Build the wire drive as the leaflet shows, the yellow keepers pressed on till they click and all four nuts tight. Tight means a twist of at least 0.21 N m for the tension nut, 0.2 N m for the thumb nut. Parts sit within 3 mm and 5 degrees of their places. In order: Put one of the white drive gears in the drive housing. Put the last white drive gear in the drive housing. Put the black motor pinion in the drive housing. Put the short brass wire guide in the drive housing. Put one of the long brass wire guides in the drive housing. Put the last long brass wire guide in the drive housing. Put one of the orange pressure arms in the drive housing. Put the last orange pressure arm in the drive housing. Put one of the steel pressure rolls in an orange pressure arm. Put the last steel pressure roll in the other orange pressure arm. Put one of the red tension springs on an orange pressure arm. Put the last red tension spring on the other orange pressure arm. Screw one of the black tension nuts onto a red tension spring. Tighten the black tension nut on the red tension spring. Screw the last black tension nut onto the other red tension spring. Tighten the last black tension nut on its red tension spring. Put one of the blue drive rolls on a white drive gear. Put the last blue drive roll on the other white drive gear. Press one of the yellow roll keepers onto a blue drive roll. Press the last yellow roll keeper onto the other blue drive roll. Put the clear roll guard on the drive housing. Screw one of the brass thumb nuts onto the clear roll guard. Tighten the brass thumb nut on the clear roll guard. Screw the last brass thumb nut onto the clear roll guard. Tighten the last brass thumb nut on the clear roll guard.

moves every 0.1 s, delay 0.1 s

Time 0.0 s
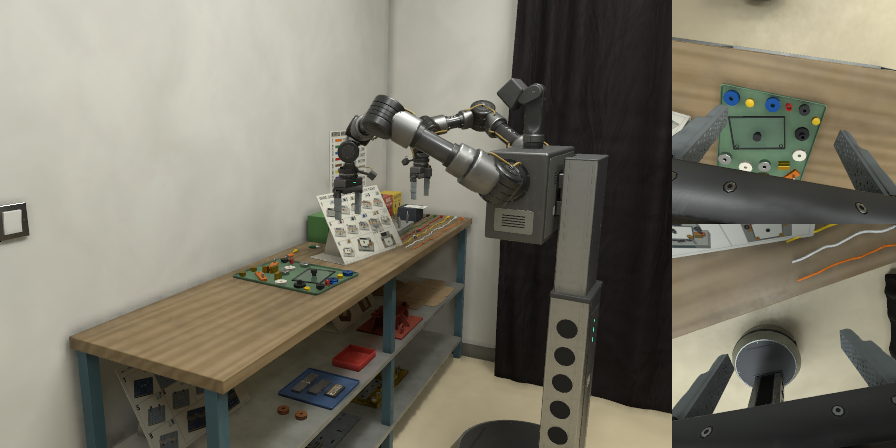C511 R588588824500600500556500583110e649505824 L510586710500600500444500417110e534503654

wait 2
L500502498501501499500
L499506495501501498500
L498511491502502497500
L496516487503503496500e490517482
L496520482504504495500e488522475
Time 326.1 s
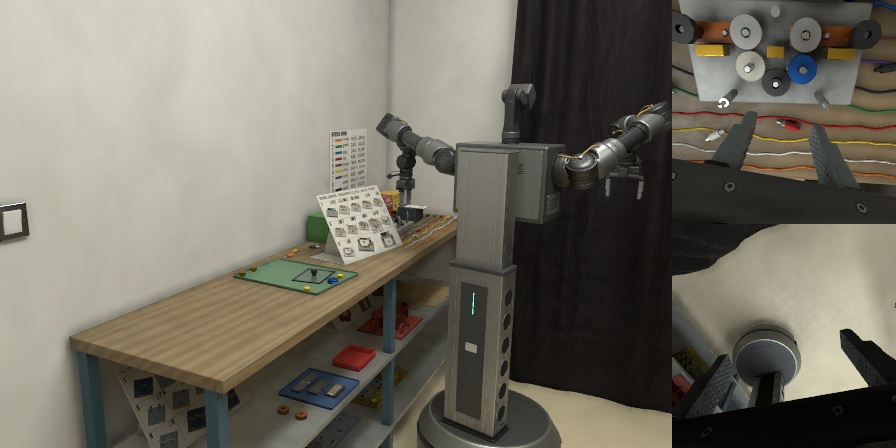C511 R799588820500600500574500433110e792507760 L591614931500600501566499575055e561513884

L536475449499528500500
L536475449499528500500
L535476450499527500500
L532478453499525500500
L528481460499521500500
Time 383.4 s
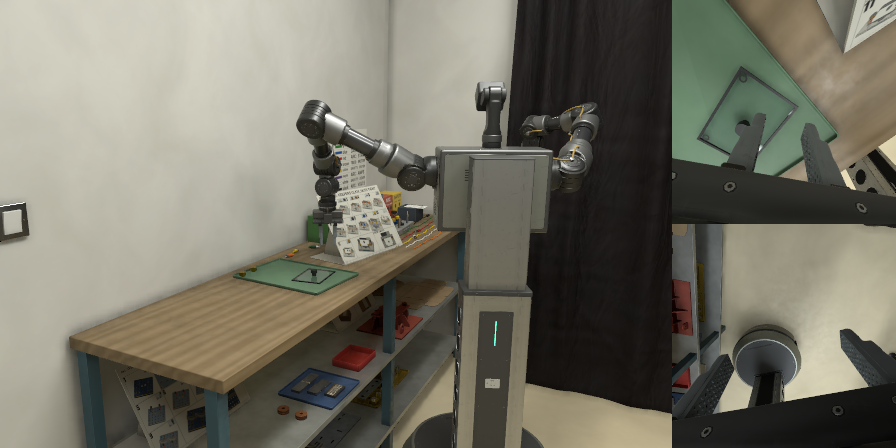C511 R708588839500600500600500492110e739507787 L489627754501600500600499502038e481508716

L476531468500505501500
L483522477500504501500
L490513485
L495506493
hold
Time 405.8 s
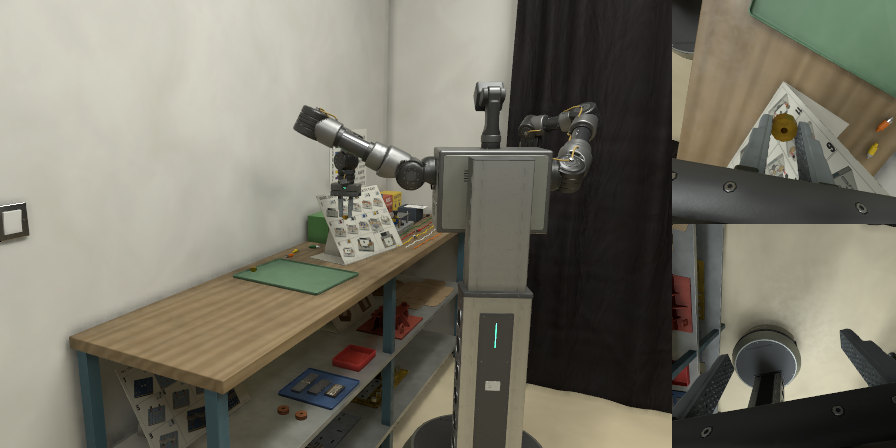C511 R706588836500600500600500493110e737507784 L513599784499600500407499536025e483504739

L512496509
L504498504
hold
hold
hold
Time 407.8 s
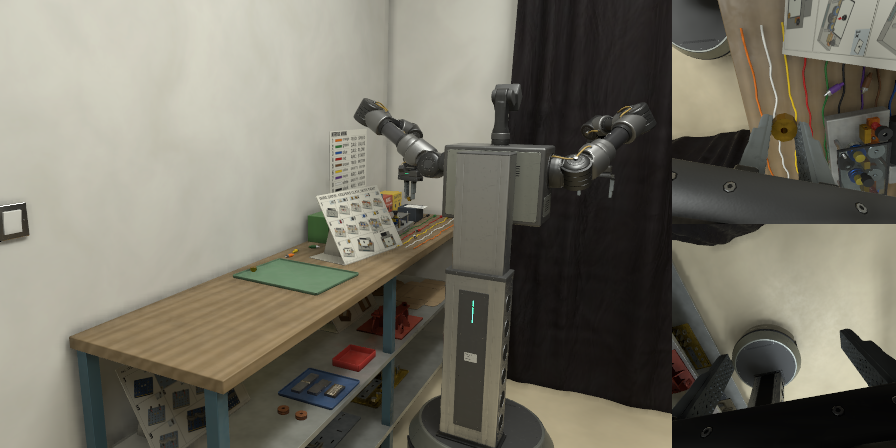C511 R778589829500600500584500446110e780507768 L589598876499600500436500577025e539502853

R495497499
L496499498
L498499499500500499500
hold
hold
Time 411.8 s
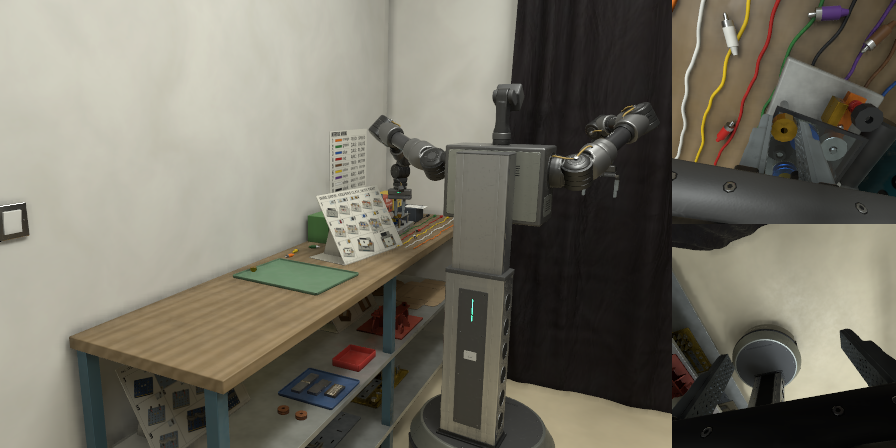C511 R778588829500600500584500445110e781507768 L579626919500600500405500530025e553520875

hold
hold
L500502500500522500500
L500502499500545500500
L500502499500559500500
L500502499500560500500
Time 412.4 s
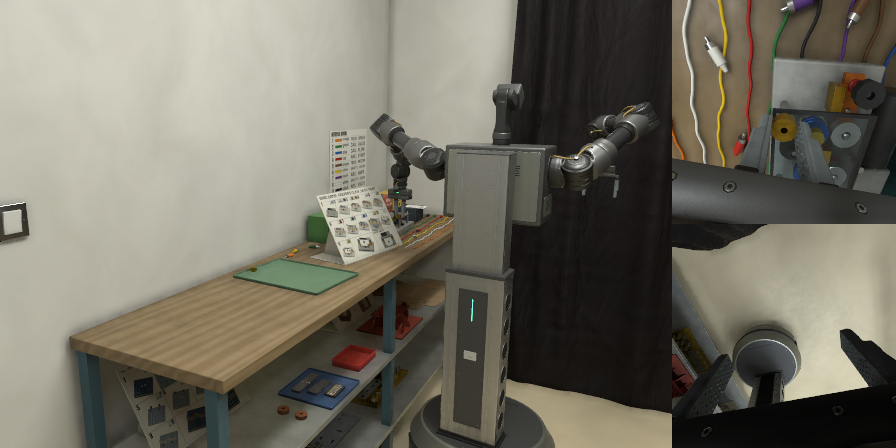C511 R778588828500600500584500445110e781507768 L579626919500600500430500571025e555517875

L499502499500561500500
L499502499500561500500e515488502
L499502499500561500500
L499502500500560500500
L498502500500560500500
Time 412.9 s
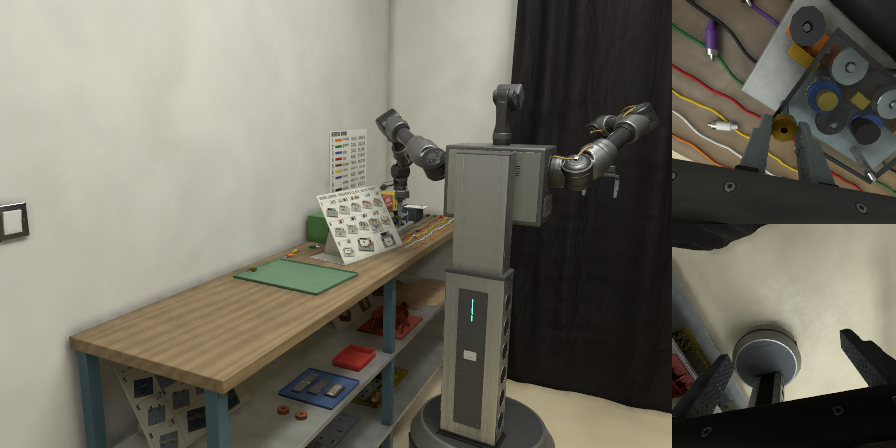C511 R778588828500600500584500445110e781507768 L579626919501600500525500597025e562512876

L498502500500560500500
L498502500500560501500
L498502501501560501500
L498502501501560500500e510496502
L498502501500560500500e503500501
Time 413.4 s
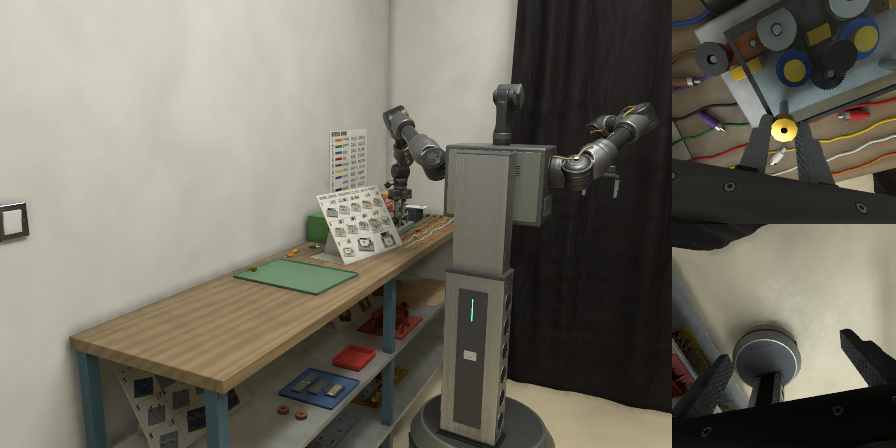C511 R778588828500600500584500445110e781507768 L579626919500600500596500528025e568508877

L498502501500560500500
L498502502500561500500e500501501
L499502502500560500500e500501501
L499502502500560500500e498502501
L499502502501559500500e500501500
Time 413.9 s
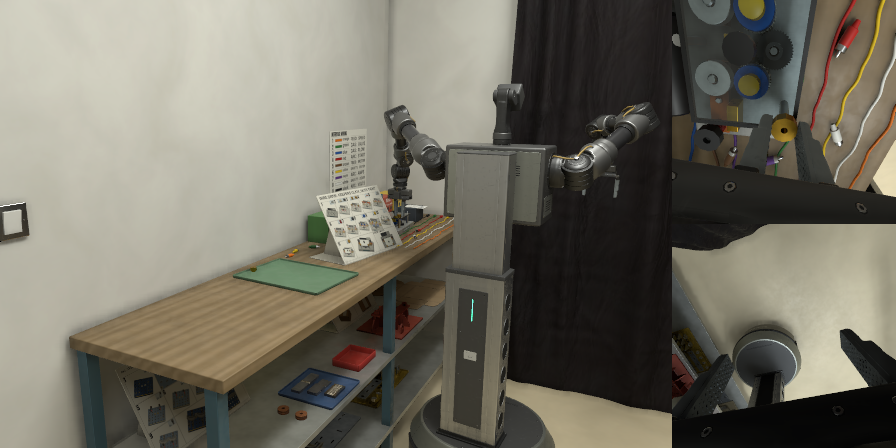C511 R778588828500600500584500445110e781507768 L579626919500600499574500433025e569508877

L499502502500560499500e501501501
L500502502500560499500e500502501
L500502502500560500500e501501501
L500502502501560500500e500502501
L500502501501557500500
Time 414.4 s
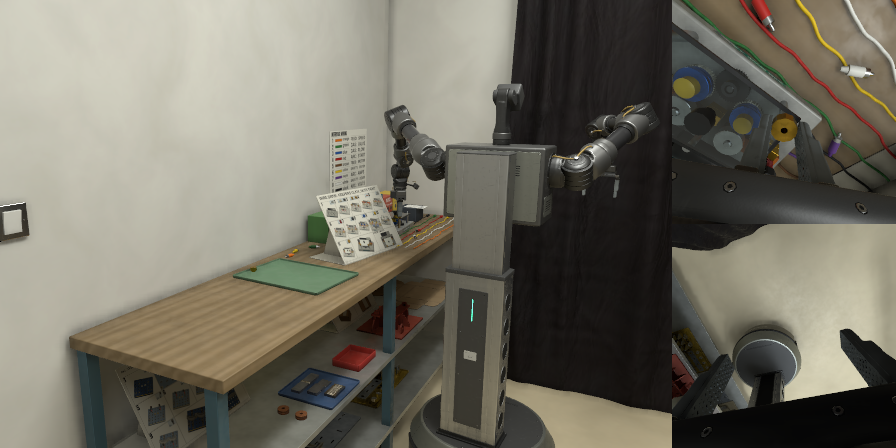C511 R778588828500600500584500445110e781507768 L579626919500600499481499402025e569508877

L500502501500537500500
L500502501500516500500
hold
hold
L500502501500500500510
hold
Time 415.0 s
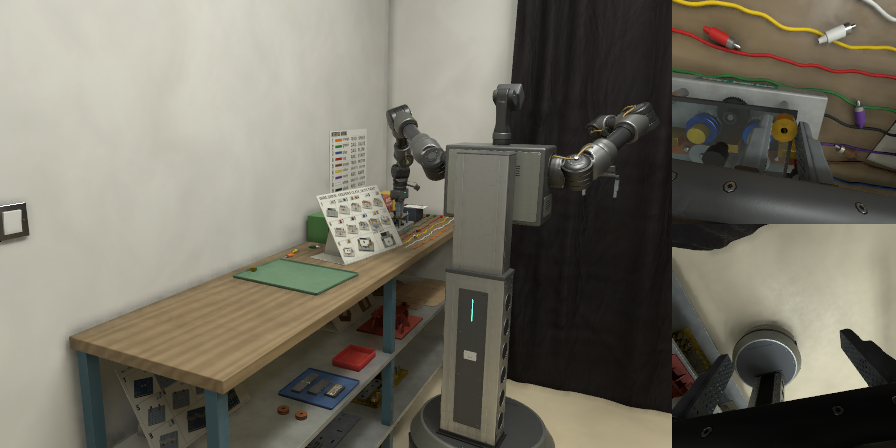C511 R778588828500600500584500445110e781507768 L579626919500600500450500414025e571507877

hold
hold
L500500500500496500500
L500499499500476500500
L500500499500453500500
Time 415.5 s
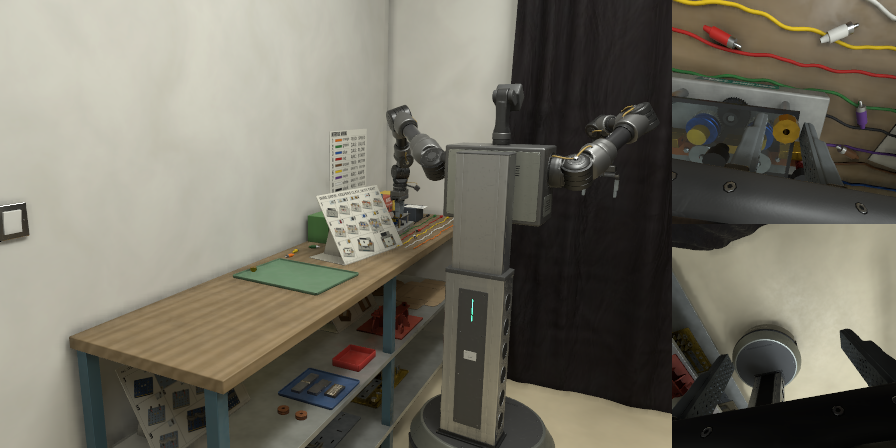C511 R778588829500600500584500445110e781507768 L579627919500600500453499412035e571508878

L500500500500440500500
L499501500500437500500
L499500500500436500500
L500500500500435500500
L500500500500436500500
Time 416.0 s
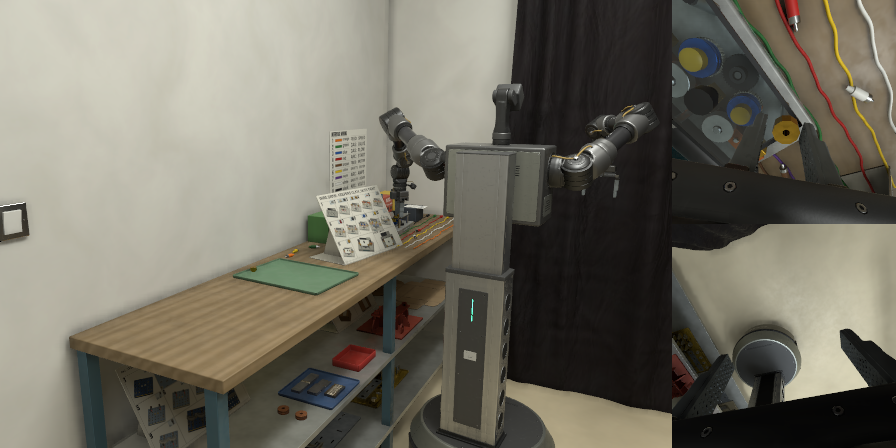C511 R778588829500600500584500445110e781507768 L579627919500600499551499414035e562513876

L500501499500436501500
L500501499500437501500
L500500499500436500500
L500500499500436500500
L500500499500437500500
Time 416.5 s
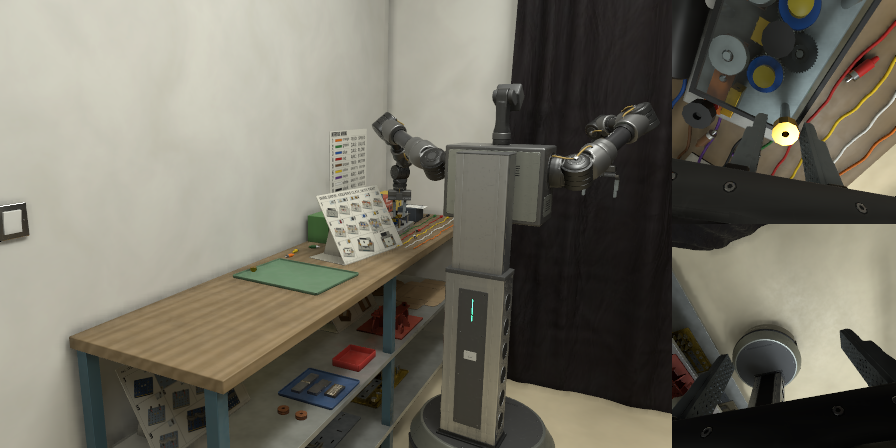C511 R778588829500600500584500445110e781507768 L578627919500600500600500506035e554518875

L501501499500437500500
L501501500500436500500
L500500500499436500500
L500500500499436501500
L500500499499436501500
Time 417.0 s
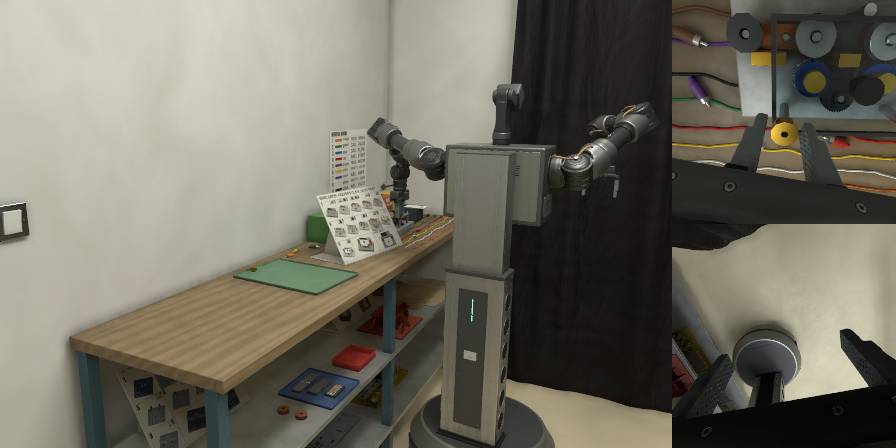C511 R778588829500600500584500445110e781507768 L579627919501600500541500591035e550524875

L501500500500437500500
L501500500500437500500
L500501500500437500500
L500501500500436500500
L500501500500436500500
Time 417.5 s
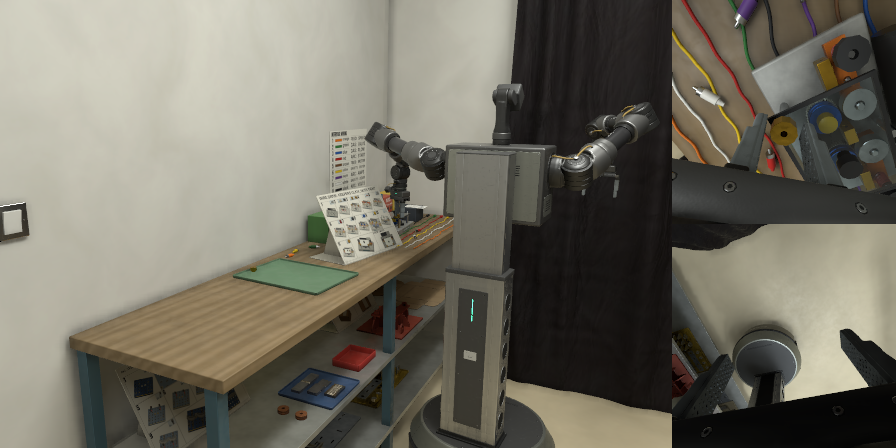C511 R778588829500600500584500445110e781507768 L579628919500600500438500579035e548528874

L501500500500436500500e496510500
L500500501500440500465
L500500500500461500500
L500500500500483500500
hold
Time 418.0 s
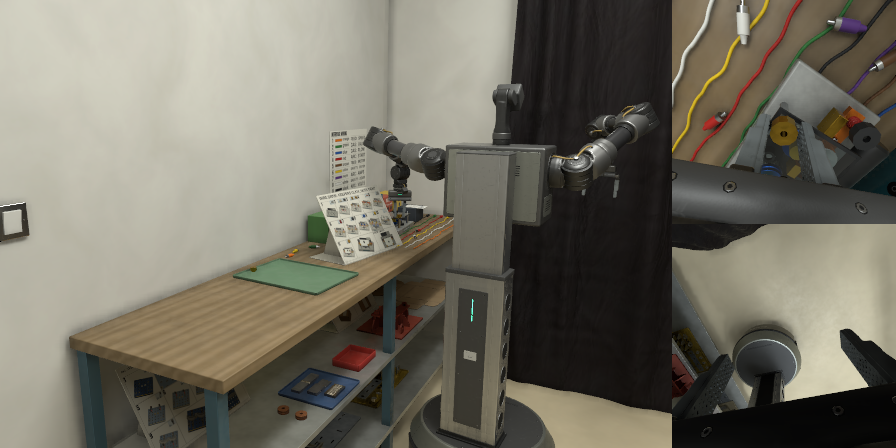C511 R778588829500600500584500445110e781507768 L579628919500600500400500501025e546532874

L500499500500504500500
L500500500500525500500
L500500499500547500500
L500500499500561500500
L500500499500563500500e503493500
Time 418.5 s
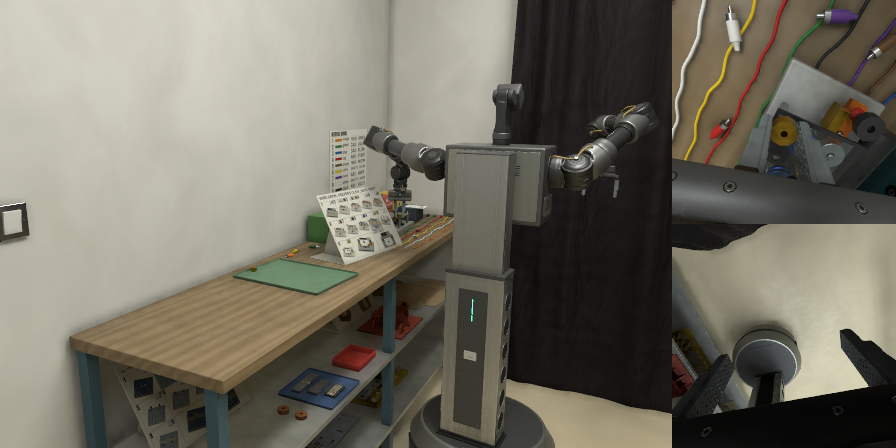C511 R778588829500600500584500445110e781507768 L579628919500600500409500541025e547529875

L500500499500563500500
L499500499500564500500
L499500499500564500500
L499500499500564500500
L499500500500563500500e505493501
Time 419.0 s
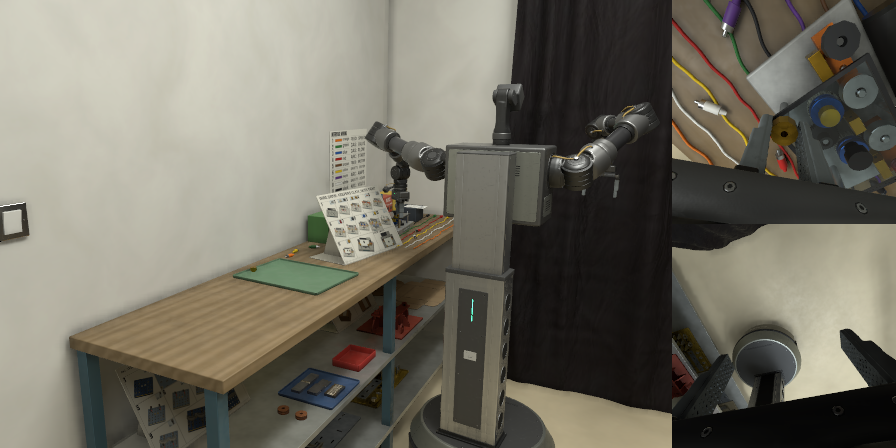C511 R778588829500600500584500445110e781507768 L579628919500600500494500600025e550525875

L498500500500564500500
L498500500500563500500
L498500500501564500500
L498500501501563500500
L498500501501564500500
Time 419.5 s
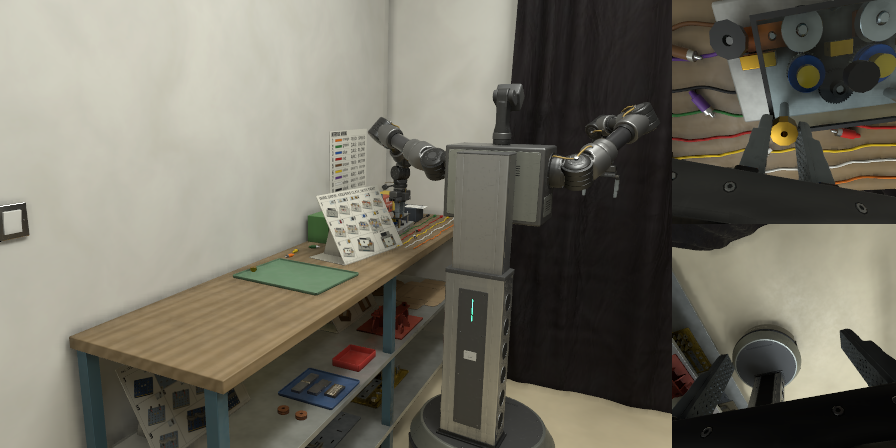C511 R778588829500600500584500445110e781507768 L579628919500600500586500552025e553520875

L498500501500564500500
L498500502500564500500
L499500502500564500500
L499500502501563500500
L499500502501564500500
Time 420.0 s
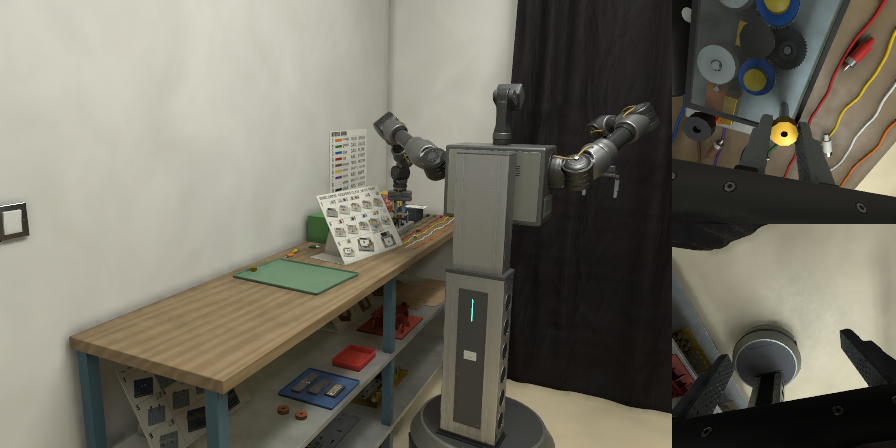C511 R778588828500600500584500445110e781507768 L579628919500600499586500448025e560515876

L499500502501564500500
L499500502500564500500
L500500502500564500500
L500500502500564500500
L500500501500560500500
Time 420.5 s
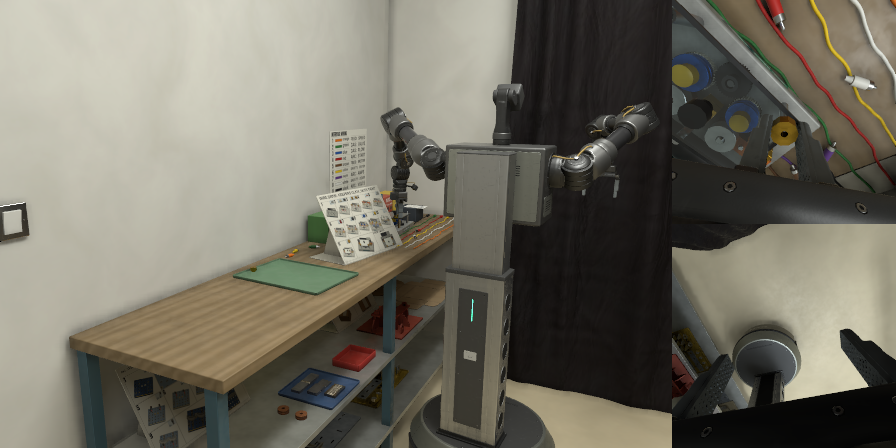C511 R778588828500600500584500445110e781507768 L579628919500600499494499400025e568510878

L500500501500540500500
L500500501500518500500
hold
hold
L500500501500500500510
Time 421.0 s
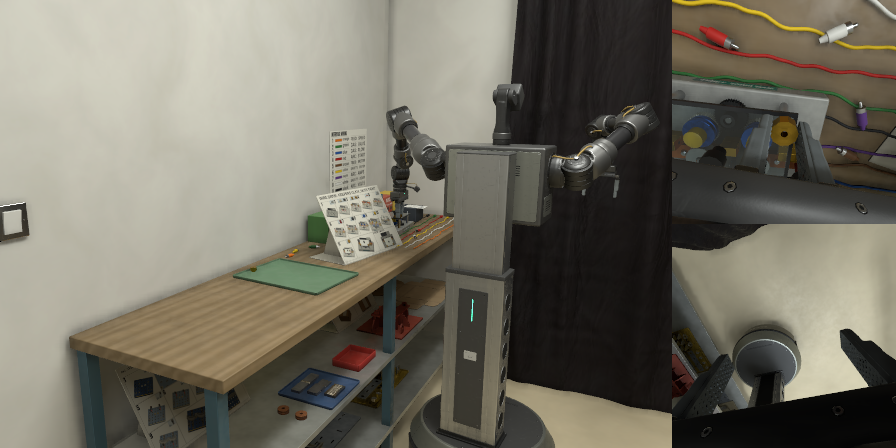C511 R778588829500600500584500445110e781507768 L579628919500600499449499414025e571509878

hold
hold
hold
L500500500500495500500
L500499500500475500500
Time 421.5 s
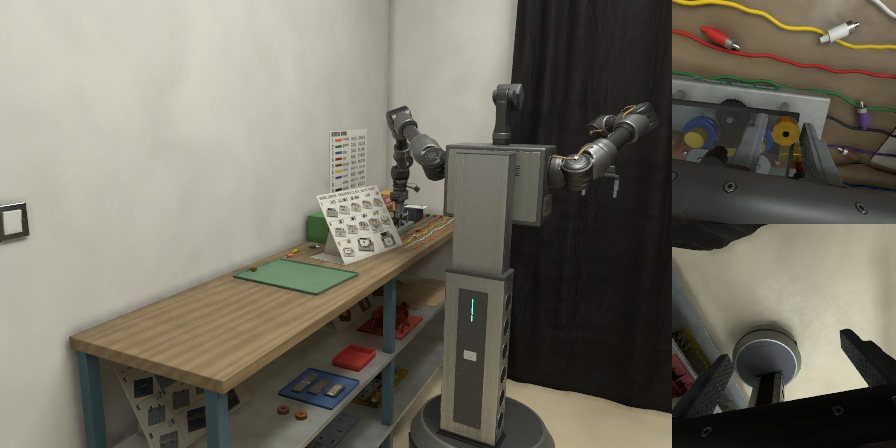C511 R778588829500600500584500445110e781507768 L579628919500600499451499413035e571509878

L500499500500453500500
L500500500500440500500
L499501499500437500500
L499500499500437500500
L500499499500436501500
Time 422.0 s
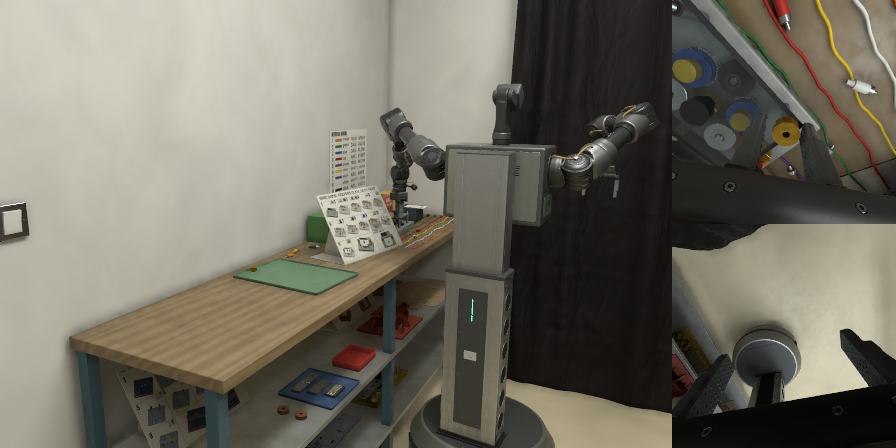C511 R778588829500600500584500445110e781507768 L578628919501600499541499409035e563512877

L500499500500436501500
L500500500500436501500
L500501499500436500500
L500500499500436500500
L500500499500437500500
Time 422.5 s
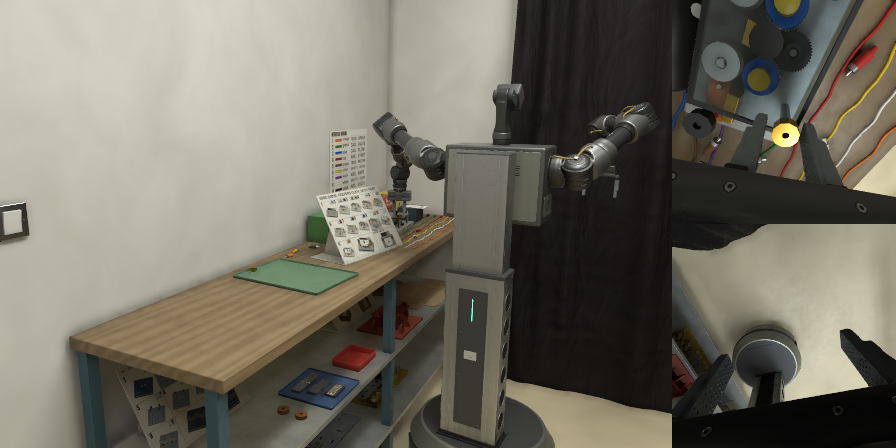C511 R778588829500600500584500445110e781507768 L578628919500600500600500495035e556518876

L500500499500437500500
L501500499500436500500
L501500500500436501500
L501500500499436500500
L500500500499436500500
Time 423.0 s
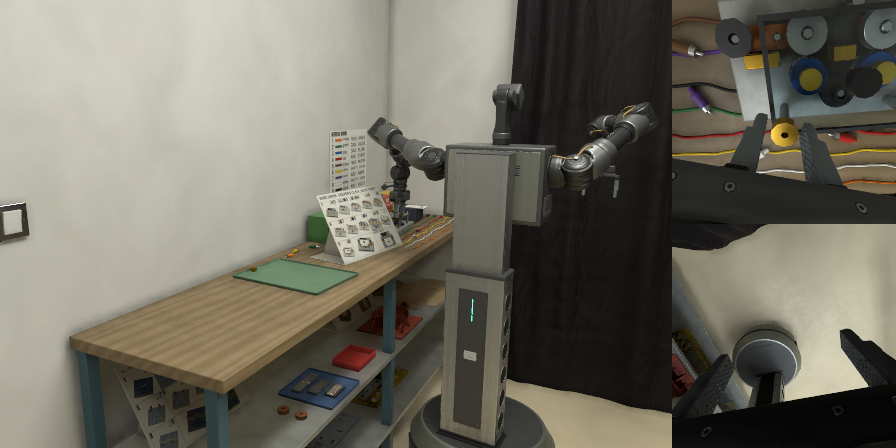C511 R778588829500600500584500445110e781507768 L579628919500600500551500586035e551523875

L500500500500436500500
L500500500500437501500
L501500499500436500500
L501500500500436500500
L501500500500436500500
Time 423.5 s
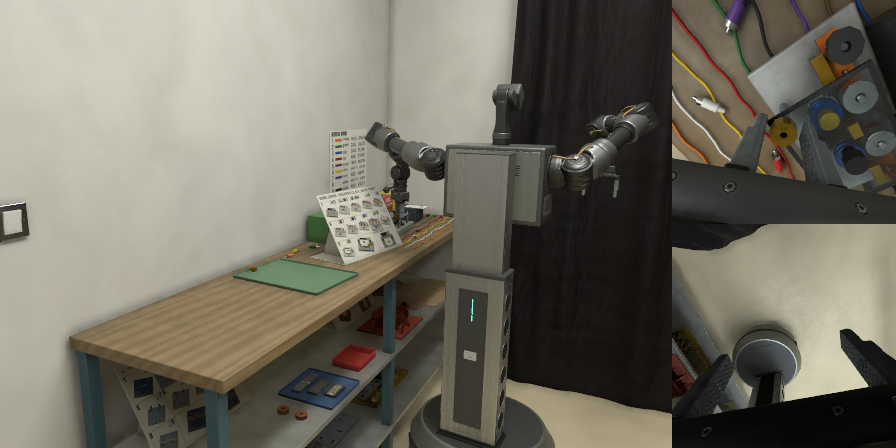C511 R778588829500600500584500445110e781507768 L579628919500600500447500585035e548528875

L500500500499436500500
L500500500499437500500e496510500
L500500500500440500465
L500500500500460500500
hold
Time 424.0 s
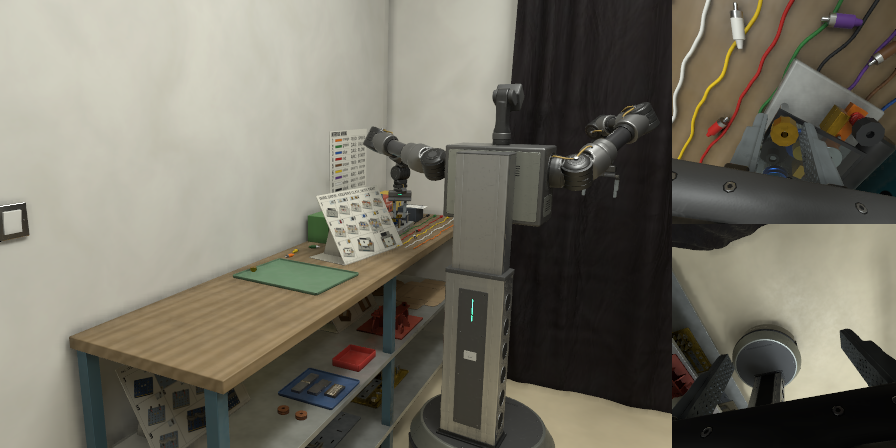C511 R778588829500600500584500445110e781507768 L579628919500600500400500503034e546532874

L500499500500497500500
hold
hold
L500500500500504500500
L500500500500524500500
L500500500500547500500
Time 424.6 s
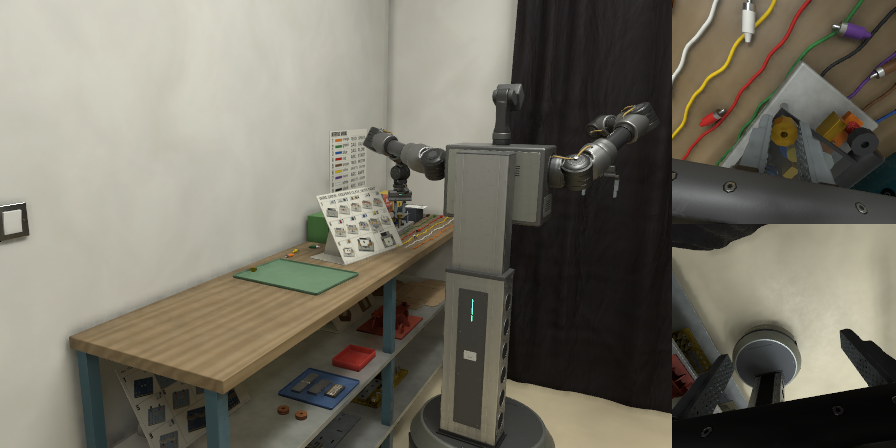C511 R778588829500600500584500445110e781507768 L579628919500600500400500504025e547531875

L500500500500561500500
L500500499500563500500e502495500
L500500499500563500500
L500500499500563500500
L499500499500564500500
